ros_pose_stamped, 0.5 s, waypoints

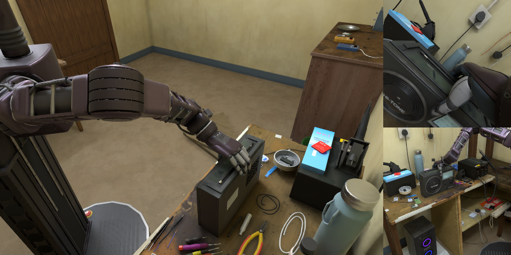R 586 -227 920, 21 -17 -96, 74 -62 27, 65, tips 13 -5 104, 17 73 105, 3 72 105, -11 72 102, -23 75 92. Camera 407 -686 1422, 10 79 -60, 99 -16 -4
pose: {position: {x: 0.5860, y: -0.2271, z: 0.9205}, orientation: {x: 0.898, y: 0.418, z: 0.058, w: 0.123}}
gripper: {position: 0.0654}
thumb: {thumb_x: 0.0129, thumb_y: -0.0051, thumb_z: 0.1043}
index: {index_x: 0.0170, index_y: 0.0734, index_z: 0.1050}
middle: {middle_x: 0.0030, middle_y: 0.0725, middle_z: 0.1049}
ring: {ring_x: -0.0109, ring_y: 0.0720, ring_z: 0.1023}
little: {little_x: -0.0231, little_y: 0.0747, little_z: 0.0918}

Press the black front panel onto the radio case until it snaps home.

pose: {position: {x: 0.5881, y: -0.2295, z: 0.9240}, orientation: {x: 0.897, y: 0.417, z: 0.061, w: 0.130}}
gripper: {position: 0.0692}
thumb: {thumb_x: 0.0130, thumb_y: -0.0080, thumb_z: 0.1042}
index: {index_x: 0.0165, index_y: 0.0762, index_z: 0.1050}
middle: {middle_x: 0.0033, middle_y: 0.0754, middle_z: 0.1052}
ring: {ring_x: -0.0108, ring_y: 0.0747, ring_z: 0.1023}
little: {little_x: -0.0237, little_y: 0.0768, little_z: 0.0909}
